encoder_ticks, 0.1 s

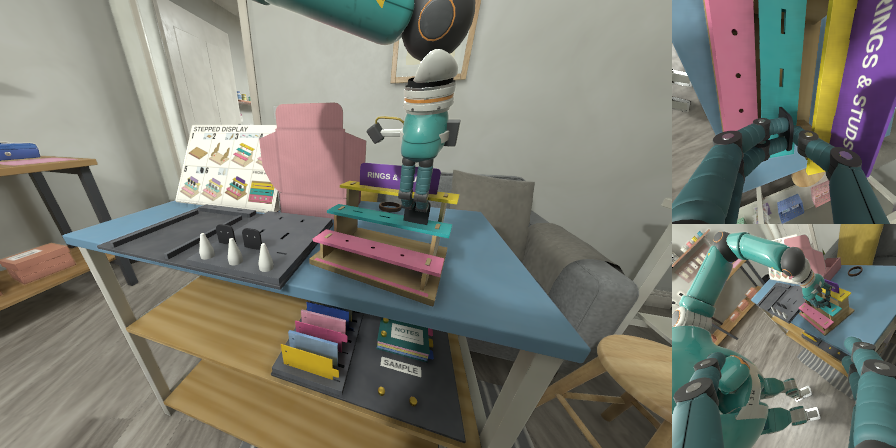R joints 71 62 -13 111 125 -82 97, 381 -94 412, -8 83 -55, 88 -20 -44, 126, tips 0 -75 146, 12 74 147, -12 74 147. L joints 106 67 -98 106 -97 66 79, 527 232 131, 27 8 -96, 93 25 28, 0, tips 0 13 147, 12 -3 142, -12 -3 142. Torso joints 466. Base. Head 46 23. Camera 171 66 251, 64 66 -40, 72 -70 0
2851,2749,1900,3311,3466,1115,3149,126,0,-75,146,12,74,147,-12,74,147,3249,2808,933,3249,943,2804,2946,0,0,13,147,12,-3,142,-12,-3,142,466,0,0,2048,2570,2314

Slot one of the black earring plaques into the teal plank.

2852,2749,1900,3311,3466,1115,3149,126,0,-75,146,12,74,147,-12,74,147,3248,2807,932,3248,944,2803,2945,0,0,14,147,12,-5,142,-12,-5,142,466,0,0,2048,2569,2314
